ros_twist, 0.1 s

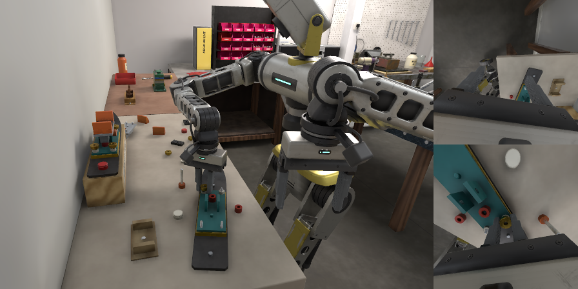R 377 40 42, 1 0 -100, 72 -70 1, 22. L 333 391 217, 0 0 -100, 90 -43 0, 88. Base. Camera 663 697 514, -40 -81 -42, -91 42 3

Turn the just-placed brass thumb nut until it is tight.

right_twist: {linear: {x: 0.000, y: -0.001, z: 0.010}, angular: {x: 0.01, y: -0.02, z: -0.04}}
right_gripper: {position: 0.034}
left_twist: {linear: {x: 0.000, y: 0.000, z: 0.000}, angular: {x: 0.00, y: 0.00, z: 0.00}}
left_gripper: {position: 0.088}
cmd_vel: {linear: {x: 0.000, y: 0.000}, angular: {z: 0.00}}
